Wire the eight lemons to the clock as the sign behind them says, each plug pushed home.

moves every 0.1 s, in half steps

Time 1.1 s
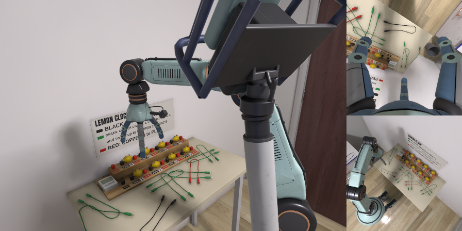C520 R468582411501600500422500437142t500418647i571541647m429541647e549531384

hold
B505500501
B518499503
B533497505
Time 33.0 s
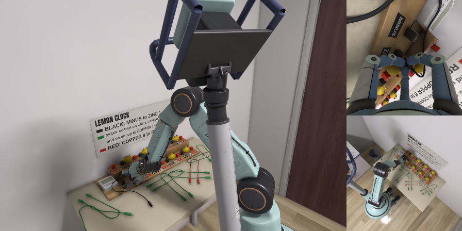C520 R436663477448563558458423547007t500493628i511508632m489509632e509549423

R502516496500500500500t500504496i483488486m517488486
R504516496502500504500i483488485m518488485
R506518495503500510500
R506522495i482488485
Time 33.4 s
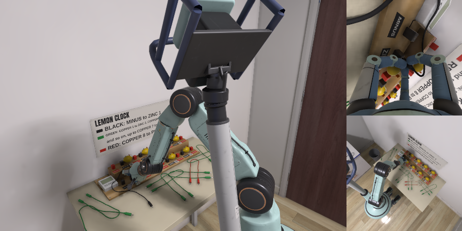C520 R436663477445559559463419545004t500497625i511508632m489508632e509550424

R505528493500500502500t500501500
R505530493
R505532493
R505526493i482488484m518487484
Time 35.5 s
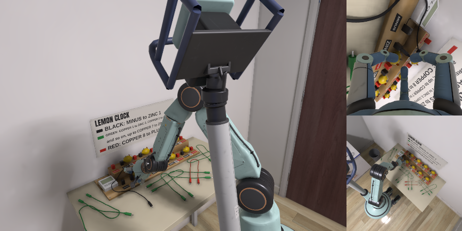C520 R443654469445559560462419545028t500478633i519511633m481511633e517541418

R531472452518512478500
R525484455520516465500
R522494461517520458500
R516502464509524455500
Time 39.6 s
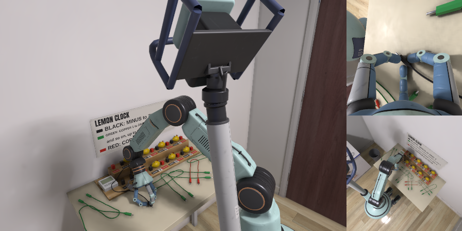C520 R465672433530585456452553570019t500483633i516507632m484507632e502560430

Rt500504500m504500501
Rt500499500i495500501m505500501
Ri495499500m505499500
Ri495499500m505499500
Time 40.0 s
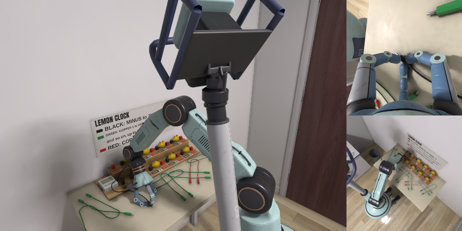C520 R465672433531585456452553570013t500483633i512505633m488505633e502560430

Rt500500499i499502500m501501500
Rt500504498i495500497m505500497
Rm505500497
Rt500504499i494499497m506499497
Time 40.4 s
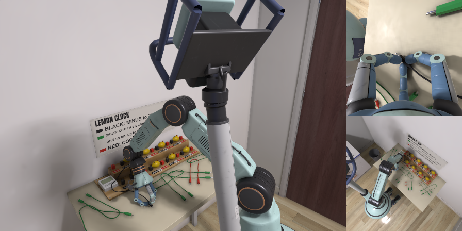C520 R465672433531585456452553570010t500486631i512504632m489504632e501560430

Rt500503499i493499496m506499496
Ri492498496m507498496
Rt500502500i491498495m508498495
R502504498t500502500i491498494m509498494
R500490500i490498493m510497493
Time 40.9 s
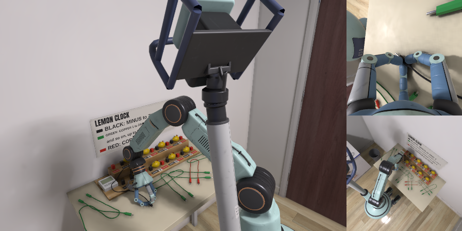C520 R465672433531584456452554570009t500487630i511504632m489504632e501560430

R498474500
R494454503508498501500t500502500i488497492m512496492
R491444507520496500500
R483442510536494502500t500502500i487496491m513496491
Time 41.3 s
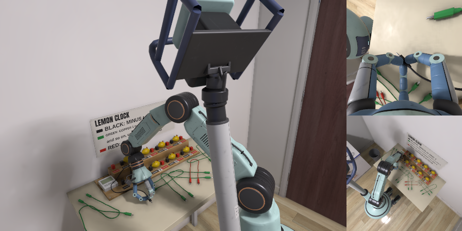C520 R464664434531587462451549572008t500489629i511504632m489504632e505555427

R475446513551492502500t500502500i486496490m514496490
R470452518561492505500i485496489
R466458520564494511500m515496489
R464462522562494517500
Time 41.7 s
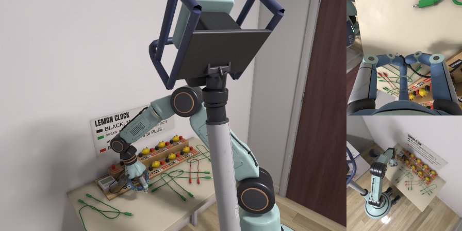C520 R459655438529596498446518582007t500489629i511504632m489504632e510545416

R463468526561494521500m514496490
R457474531560496527500i485497489m514497490
R454480534556494534500t500501501
R450486538551492542500i484497488
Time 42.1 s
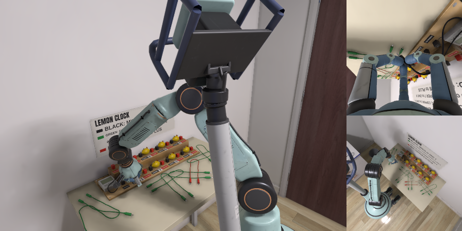C520 R449647447508589546445466576007t500490629i511504632m489505632e513541409

R445492545544492547500m515497489
R439502551532492551500t500500501i484497489
R438516554522490548500
R445524551511492539500i484498488
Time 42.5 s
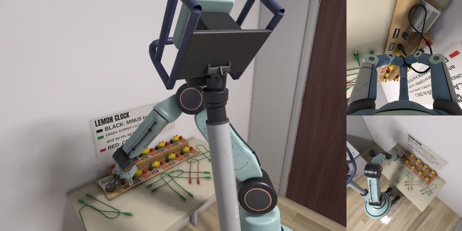C520 R435647458476572565460431561007t500490629i511504632m489505632e512542409

R455530547505494528500
R471530542502498516500t500500502
R482530532t500499502
R492518519
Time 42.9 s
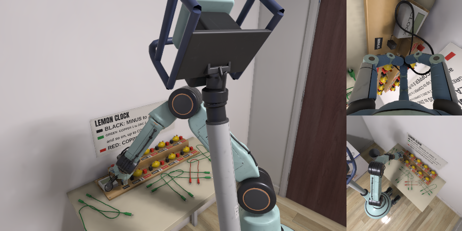C520 R427653466465567566468425559007t500490630i511504632m489505632e506547414

Rm516497488
R500500502500498502500
hold
R500502500500500500500
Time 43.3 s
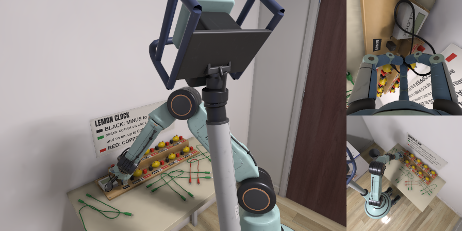C520 R426653467464566566468425558008t500489631i511504632m489505632e506548414

hold
R500500500t500500501
Ri483498487
R500510502498502500500
R498520504496504500500
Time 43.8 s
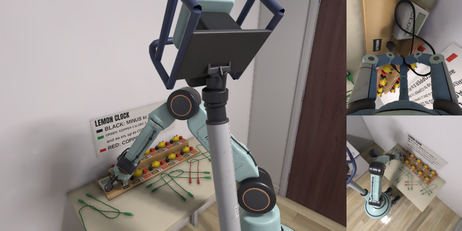C520 R426654467464566566469425558008t500488631i511505632m489505632e505548414

R498520504t500500501
R499512506m516498488
R501510506
R501510506
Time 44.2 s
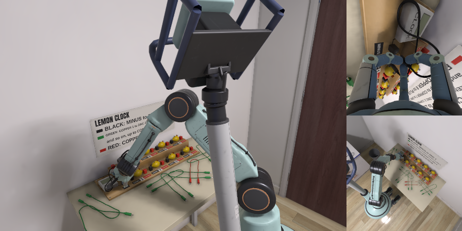C520 R426657468465567565470426560008t500488632i511505632m489505632e504550415

R500512502
R500512500
hold
Rm517497488
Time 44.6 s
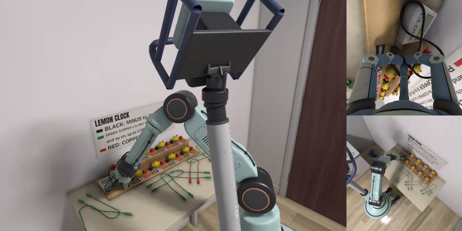C520 R426659469465567565470426560009t500488632i511505632m489506632e503551416

hold
hold
R504512498502500502500t500504498i478494481m522493481
R504520498503500506500t500505497i477493479m523493479
R502524498m523493480
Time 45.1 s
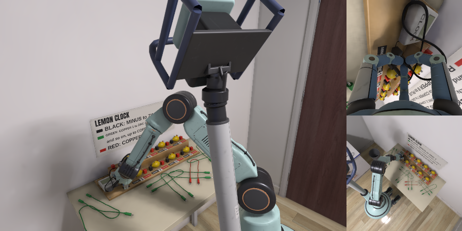C520 R426661468464566566471425559008t500490631i511506632m489506632e502552416

R502528498t500503499i478493481m522493481
R502532498
R502534498t500506495i481488485m518487485
R502528498i481487484
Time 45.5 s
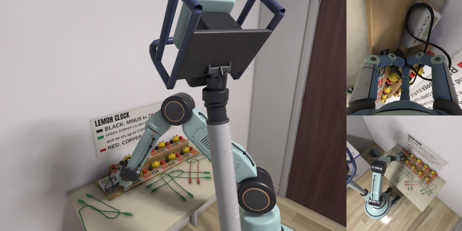C520 R426663469463565567473424559008t500493628i511509632m490510632e500553416

hold
Rt500501499i481487484
hold
R502524496t500499501i482487485m517487485
R502514496t500495503i487491490m512490490
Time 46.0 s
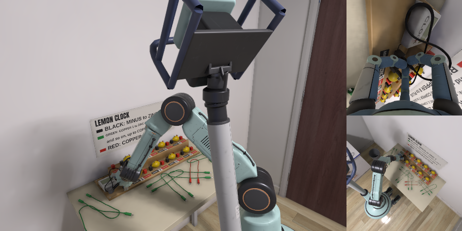C520 R426663469463564567473424558005t500497625i511508632m490509632e500554417

R502504496t500487506i498497497m501496497
R502494496t500483507i507502500m492502500
R502488496t500486505i508504501m491503501
R502486498i509504501m491504501
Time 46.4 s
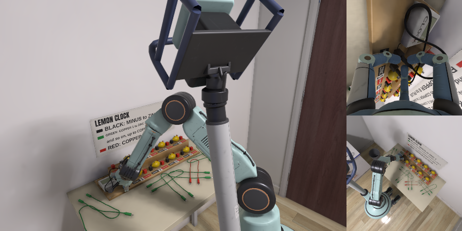C520 R426662468464566566472425559021t500481632i516509632m484509632e501552416

Ri504502501m496502501
hold
Rm501500500
R500498500
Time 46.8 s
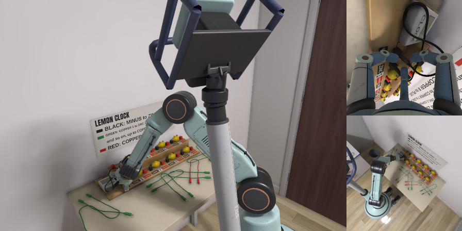C520 R427661468464566566472425559029t500478633i520511633m480511632e502552416

R507484489
R515468474
R521452455502500500500
R521446441504498496500
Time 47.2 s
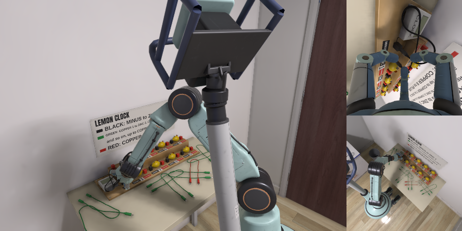C520 R430653461464565567471424558029t500478633i520511633m481511632e507547413

R517450420510496481500
R511460400516494462500
R500482391514498444500
R488500393506502431500
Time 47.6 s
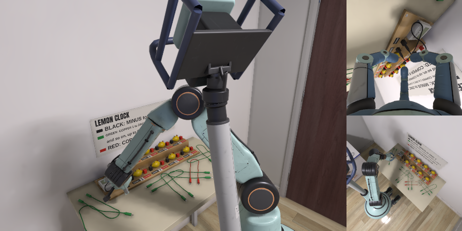C520 R432646443478566572451429551028t500478633i520511633m481511632e507543403

R478516400491506425500
R471524409477508426500
R469528423462508434500
R468530433451506443500
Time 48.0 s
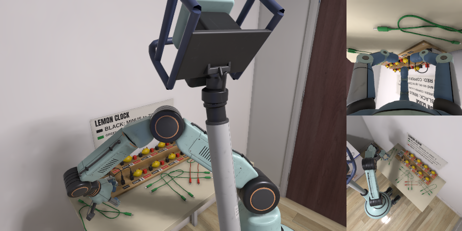C520 R428651421523579557425477562028t500478633i520511633m481511632e491558395

R469530441442502452500
R469530445435498459500
R469530445428490466500
R470532447427486474500
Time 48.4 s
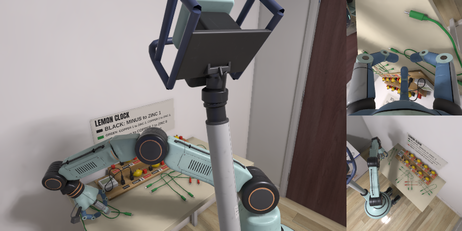C520 R423656409545586523423524560028t500478633i520511633m481511632e478577397

R472532447432482484500
R476530450441480491500
R479526456451482496500
R481522462464484500500
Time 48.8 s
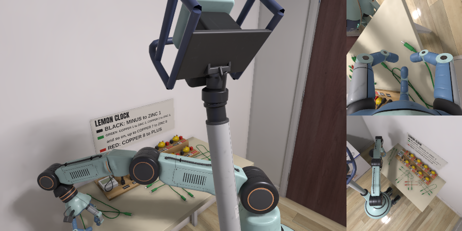C520 R417663396552585489420553528028t500478633i520511633m481511632e471597398

R489514477478490503500
R497504492492498501500
hold
hold
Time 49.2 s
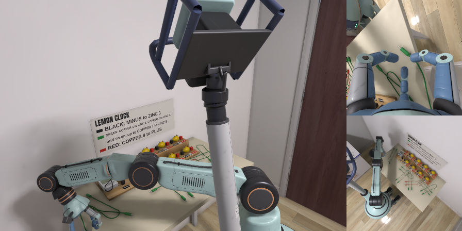C520 R416664394552584485419554523028t500478633i520511633m481511632e470602398

R510508497500500498500
R519518492500498498500
R523524491
R521528492500498502500
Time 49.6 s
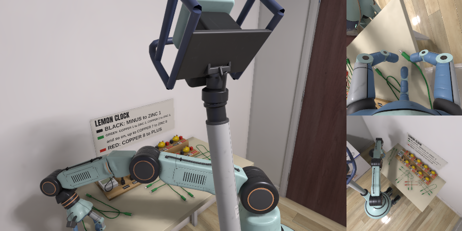C520 R420668393553584486419555522028t500478633i520511633m481511632e471596398

R515526494
R508524497
R502520500
R500514500
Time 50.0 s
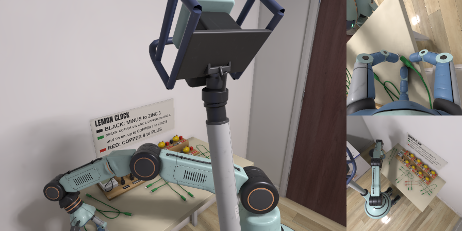C520 R421672392552584486418554522027t500478633i520509632m481510631e472594399

R500512500
hold
R502510500i499503501m500503502
R502510500500500498500i499504502
Ri499505502m500504503
Rm499504503
Rt500505500i495502502m504501502
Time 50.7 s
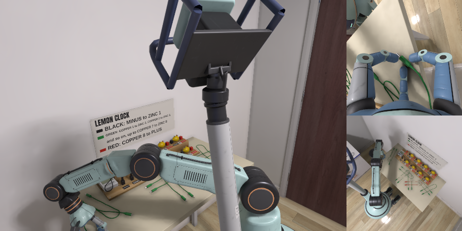C520 R421672392552585487418553522026t500478633i519509632m481509631e472594398

Ri496500501m504500501
Rt500505500i496500501m504500501
Rt500504500i496499501m504500501
Rt500504500i496499501m504500501
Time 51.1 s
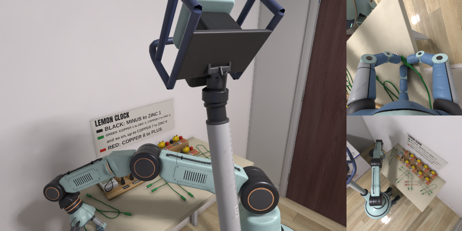C520 R421672393552585487418553522016t500484632i514507632m485506632e472594398

Rt500499500i496499501m504500501
Rt500498500i501501500m505499500
Rm505499500
Rt500501499i498500499m502501499
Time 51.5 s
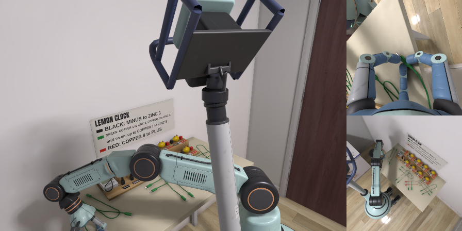C520 R421672393552584487418554522013t500482632i513506631m489504632e472594398

Rt500504498i494499498m503501498
hold
hold
Rt500502500i495498498m505501498
Ri494498497m506500497
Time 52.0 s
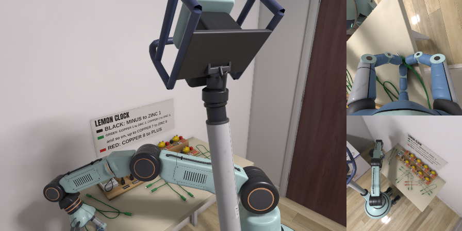C520 R421672392552584487418554522010t500486630i511505631m488504631e472594398

Rm507500497
Rt500502501i493497496m508499496
Rt500502500i492497495m508499495
hold
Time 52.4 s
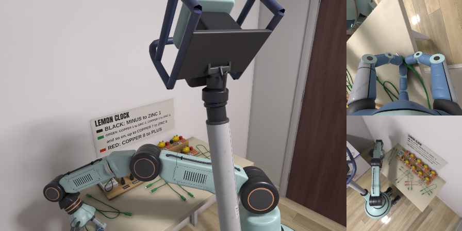C520 R421672392552584487419554522009t500487630i511505632m488504632e472594398

Rt500502500i490496493m510498494
hold
Rt500502501i489496492m512498493
R502506500i488496491m512498492
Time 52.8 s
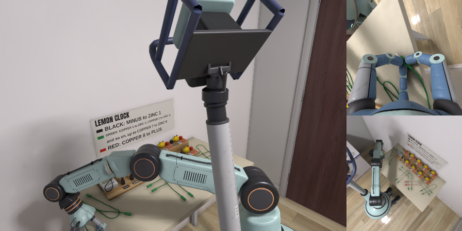C520 R421672392552584487419554522008t500489628i511504632m488504632e472594398

R502494500t500502501i487495490m513498491
R502478500
R504456504m514497490
R507438507498500502500i486496489
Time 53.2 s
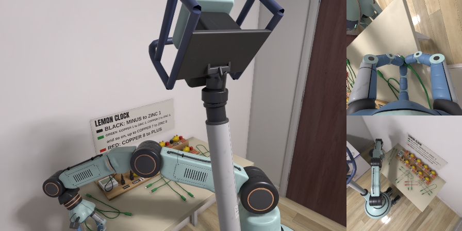C520 R422666393552584486419554522007t500489629i511504632m489504632e473591399

R516422516497498506500
R525408527495498511500t500500501
R534396536496498515500
R543390545494498517500
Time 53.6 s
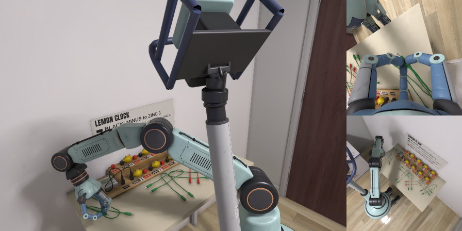C520 R428645399544588484413546519007t500489629i511504632m489504632e482571403

R550388549494498521500t500500502i485496489
R552386552495500527500i485497489
R550384551497498530500
R548384547500496534500m514498490
